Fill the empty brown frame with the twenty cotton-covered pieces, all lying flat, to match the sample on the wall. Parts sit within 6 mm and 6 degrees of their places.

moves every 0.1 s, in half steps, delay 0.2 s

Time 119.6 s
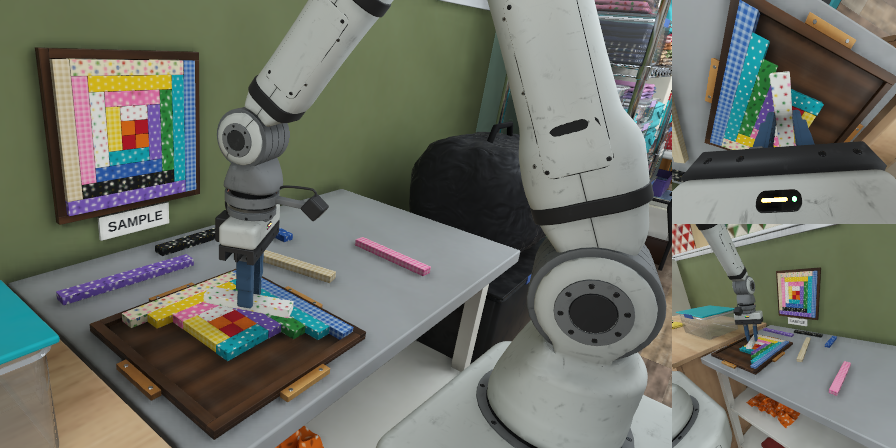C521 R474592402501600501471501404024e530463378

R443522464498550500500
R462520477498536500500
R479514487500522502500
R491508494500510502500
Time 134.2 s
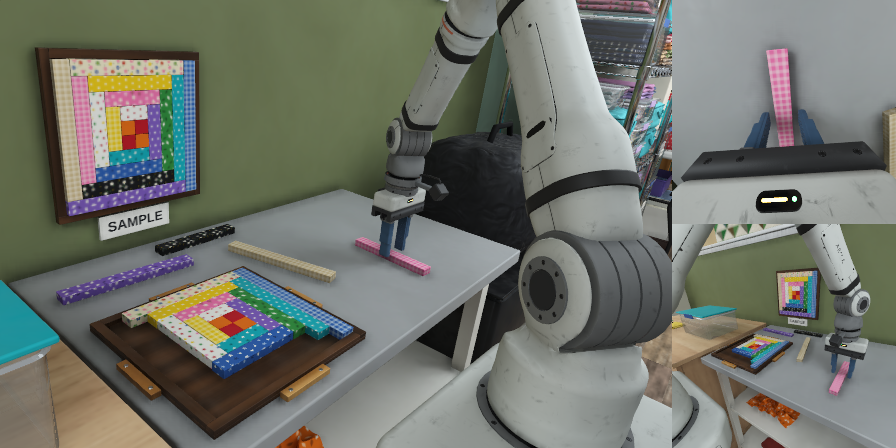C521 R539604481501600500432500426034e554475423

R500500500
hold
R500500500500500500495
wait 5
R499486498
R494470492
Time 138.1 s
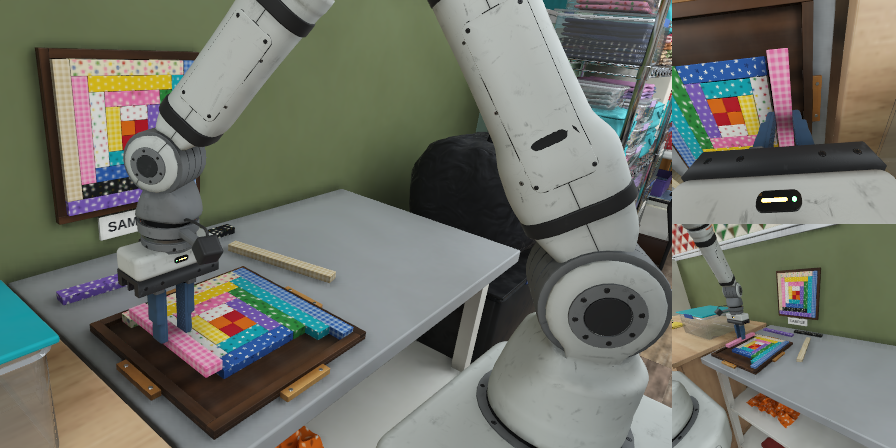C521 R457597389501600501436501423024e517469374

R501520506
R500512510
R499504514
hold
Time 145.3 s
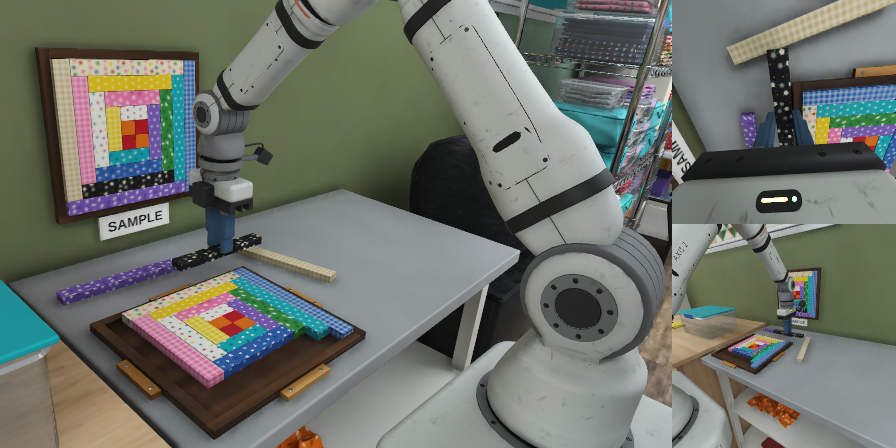C521 R463593441500600501578500437024e520474398

R554490387
R554490387
R554494387
R552498387
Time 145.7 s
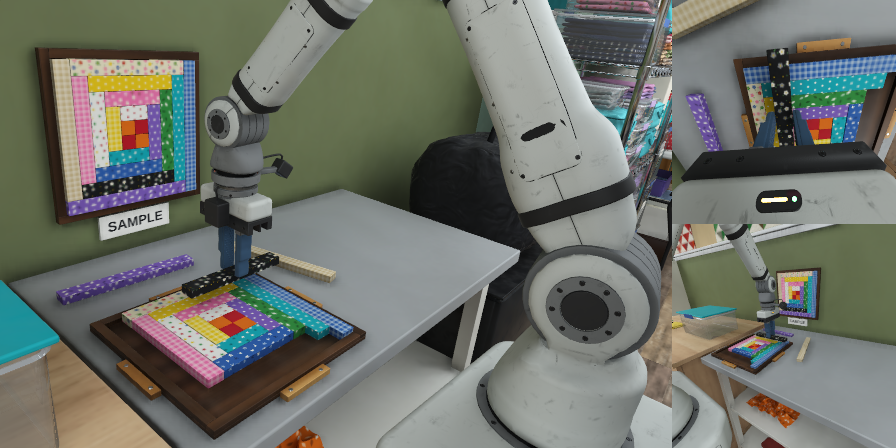C521 R473591421501600501578500437024e529465386

R548506392500502500500
R544514404
R538522421
R529524439
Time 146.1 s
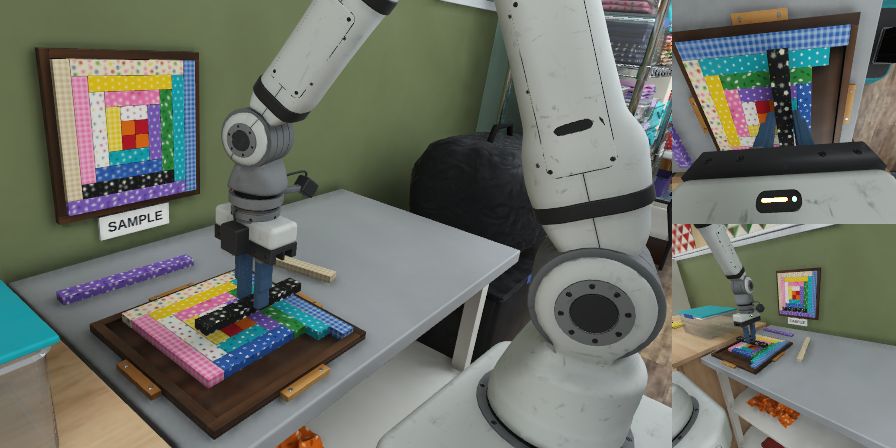C521 R484592397500600501577501436024e536460375

R518520461
R509514478
R504508491
hold
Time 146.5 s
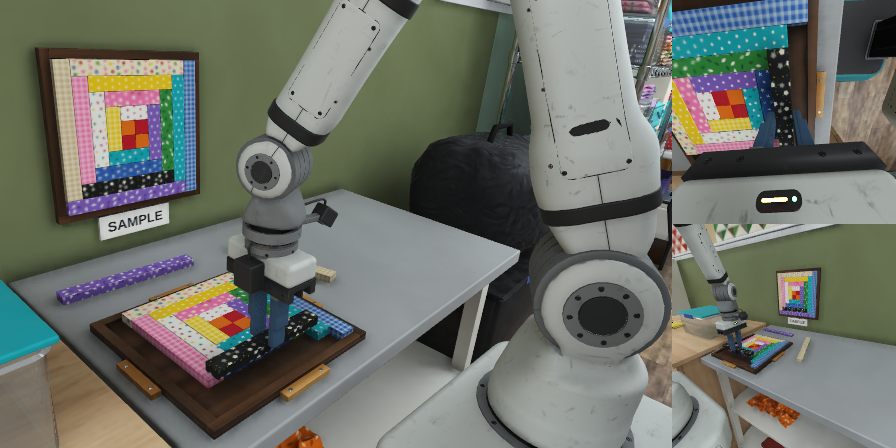C521 R488596388500600501577500436024e536459372

hold
R500498500
hold
R500506500
R500518502
R499524504
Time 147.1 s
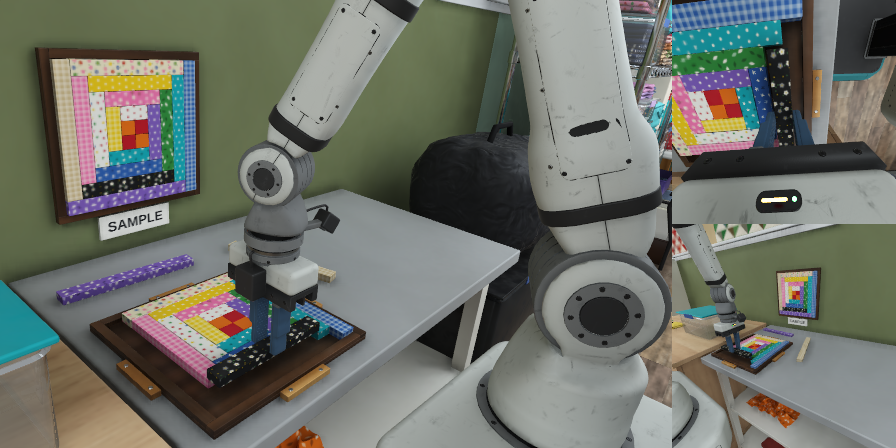C521 R488597387500600501577500436024e536460372

R499522506
R500514508
R499506512
R497500512
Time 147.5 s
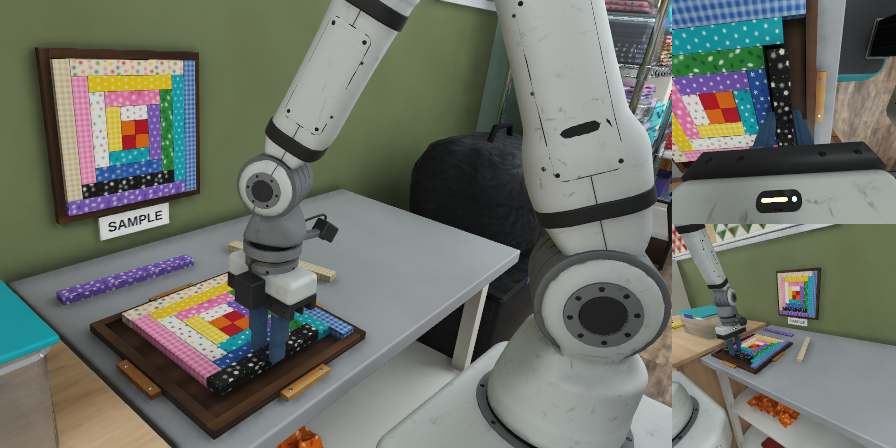C521 R488601388501600501577500436024e531461374

R498500508
R499500504500500500500
hold
hold
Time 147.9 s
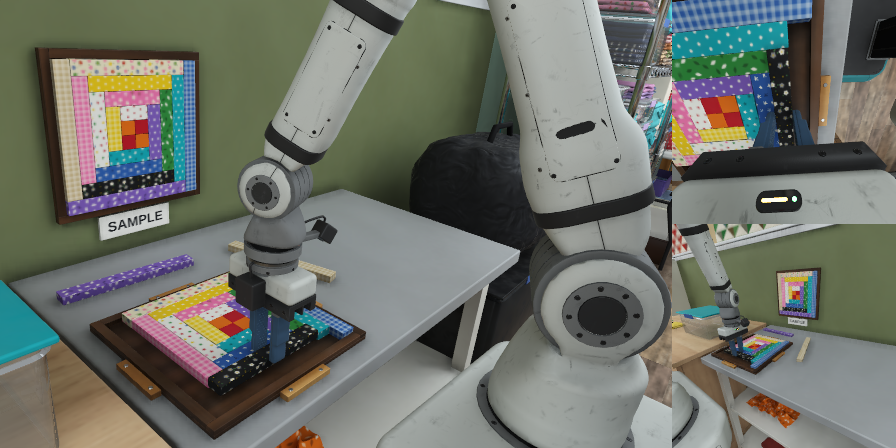C521 R488601389501600500577499436024e531462375

R499500504502500500510
R499500504502500500509
hold
hold
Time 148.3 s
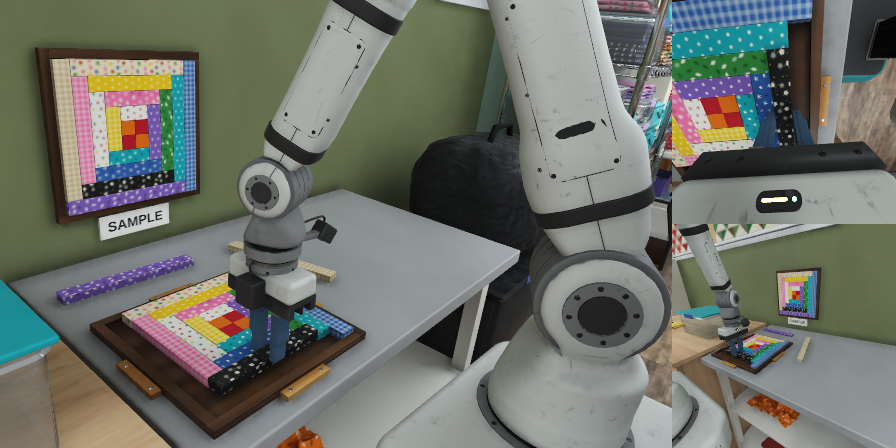C521 R488601389501600500577499437024e531462375

R500500500500500500500
hold
hold
hold
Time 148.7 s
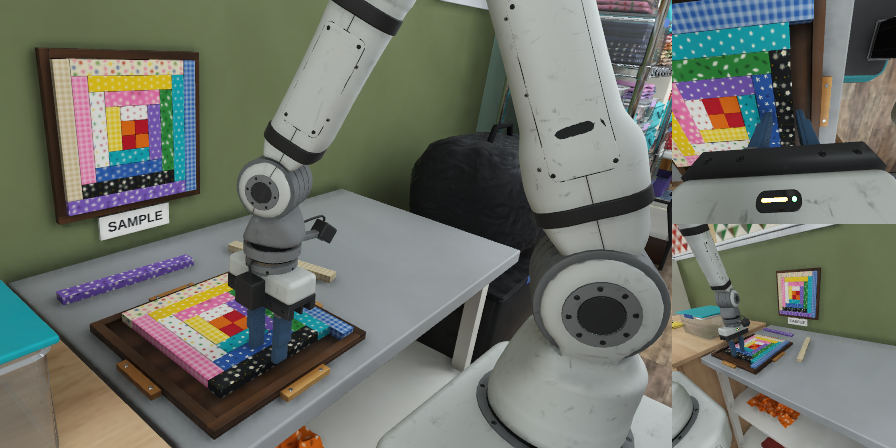C521 R488601390501600500577500436033e531462375

R500486502500502500507
R500472508500506500500
R501466529500520500500
R501470554500534500500
R498478584500546500500
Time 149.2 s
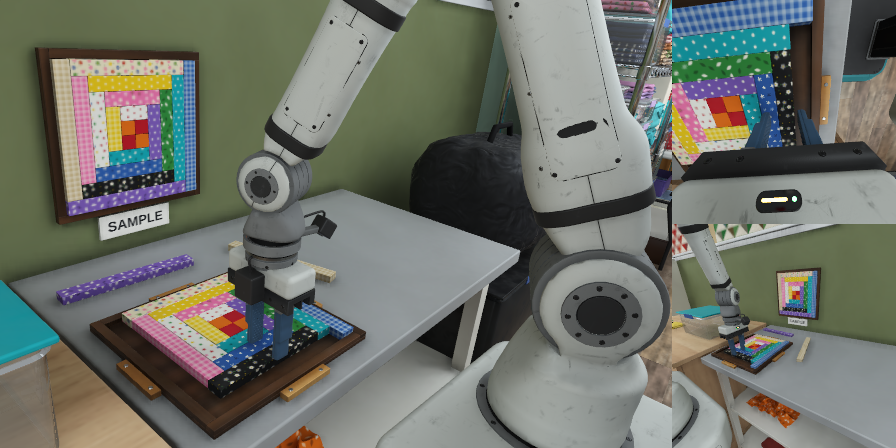C521 R488598391501600500575500434040e535460375

R500484603500552500500
R499492615500556500500
R500498621502556500500
R499500623502556500500
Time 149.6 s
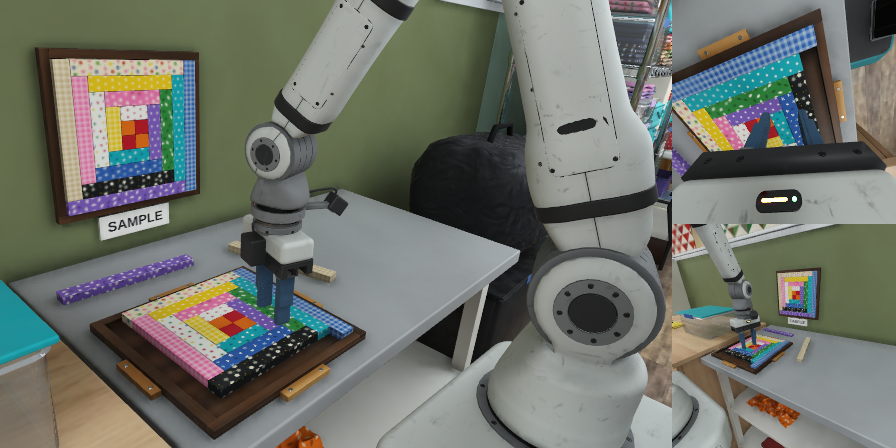C521 R488594408501600500550499414040e536461382

R501500624502556500500
R501504624500556500500
R499508623500556498500
R499516615500556498500
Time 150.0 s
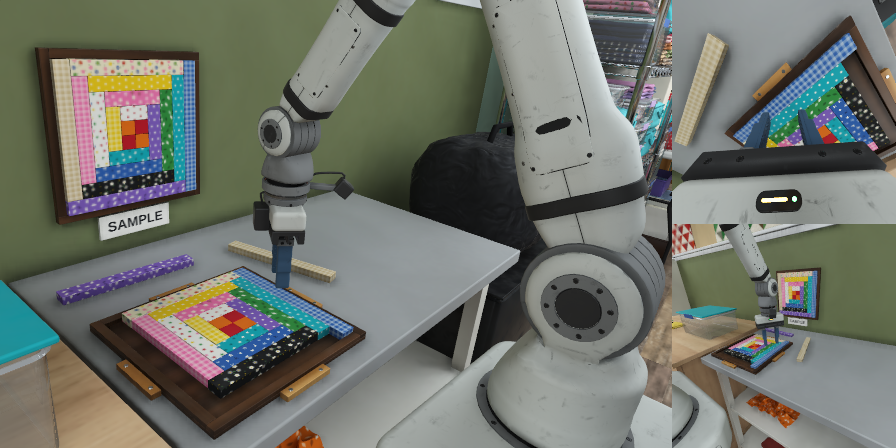C521 R488594433500600500513500401040e534465394

R499520607502556499500
R500526586502550500500
R500526568502542500500
R500522543502530500500
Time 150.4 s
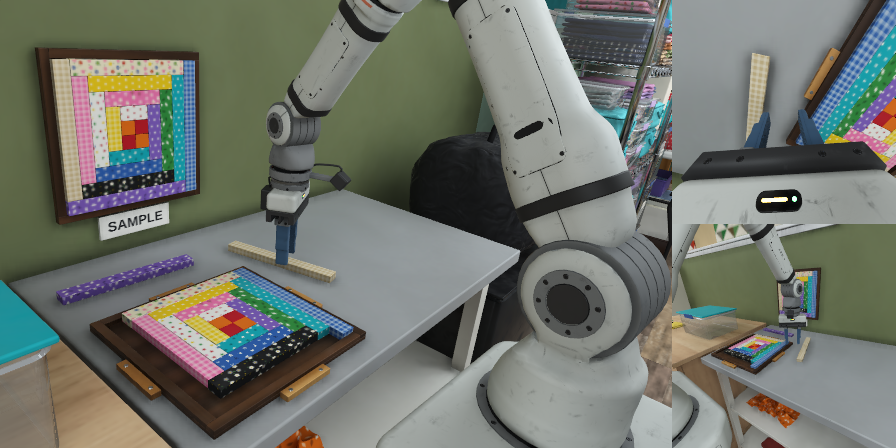C521 R488597455501600500475500403040e530473407

R500514525502518500500
R500508508
R500502502500502500500
hold
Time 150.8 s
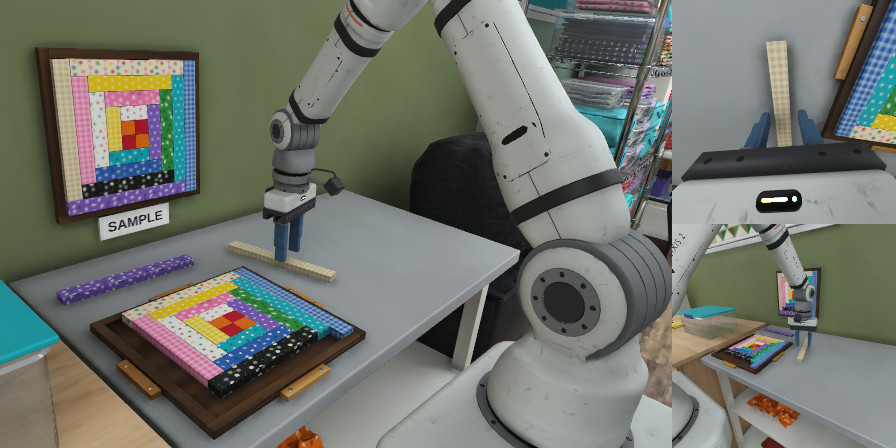C521 R488601463501600500457500410040e529477412

hold
hold
R500510500
R500518500502500500480
R500516500
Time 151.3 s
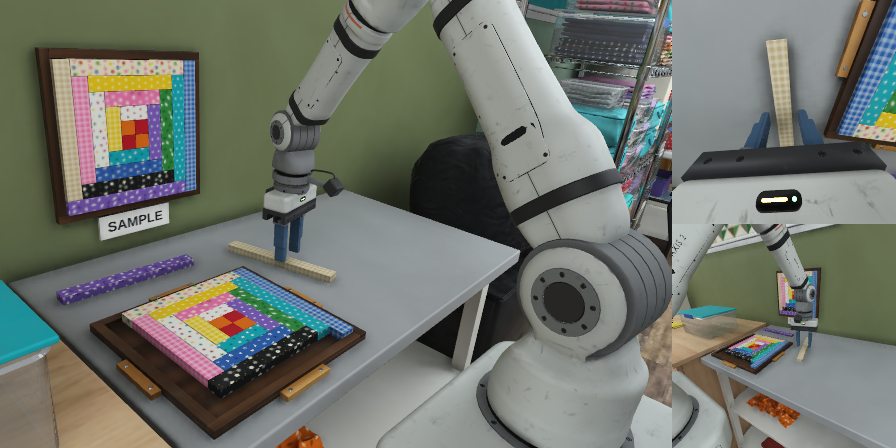C521 R488601463501600500457500410040e529477412

R500506500
hold
hold
hold
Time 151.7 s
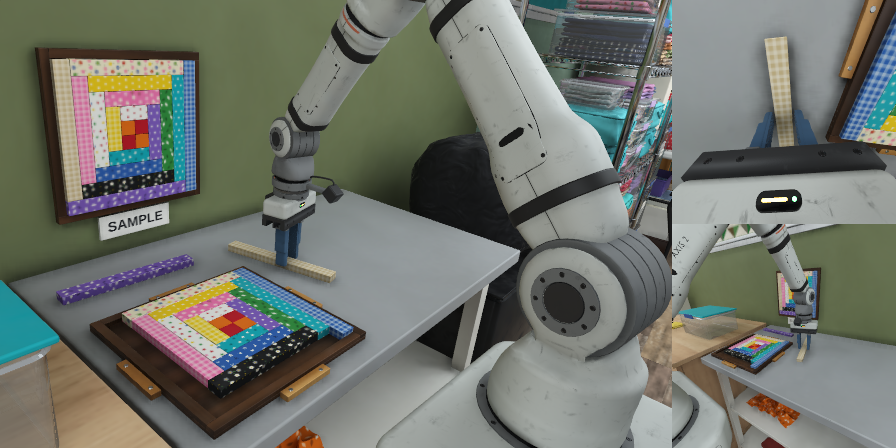C521 R488604463501600501457501410024e528478413

R500500500500500500495
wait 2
R500486498
R498470491
R489460471500504500500
R480464446498506500500
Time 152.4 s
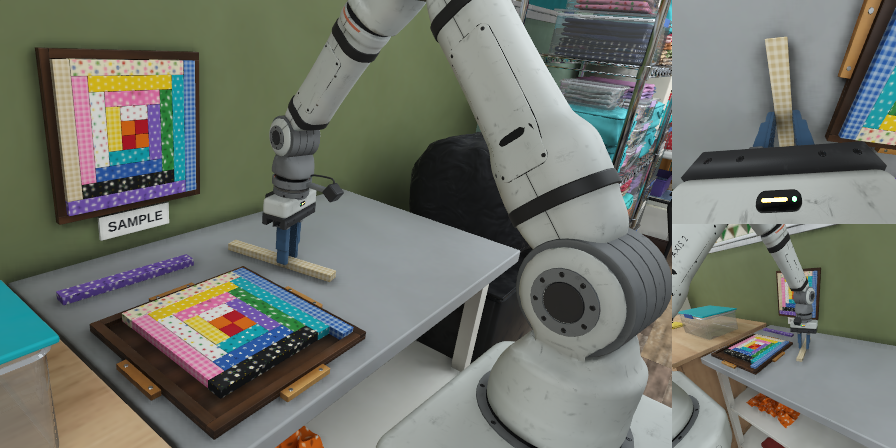C521 R488601463501600501457501410024e529476412

R468470420498508500500
R462474402500508500500
R457482389500508500500
R456486384500508500500
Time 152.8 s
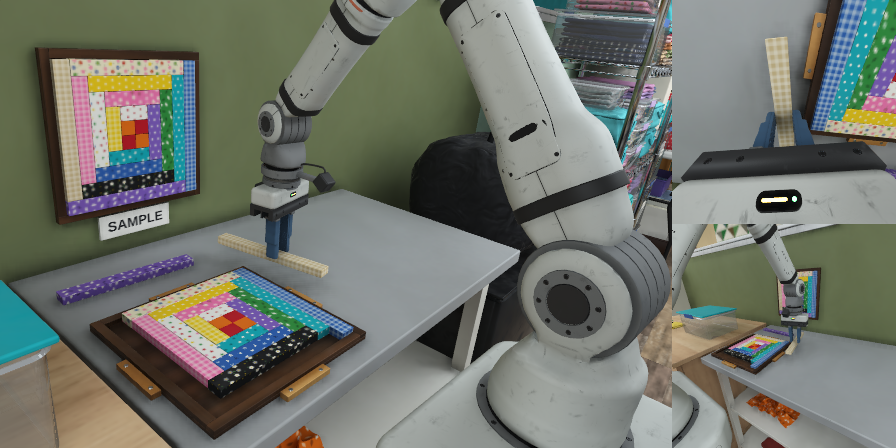C521 R482595449501600501452501412024e529471402

R456490384498510501500
R456490383498510501500
R454488382498508500500
R454490382500508500500
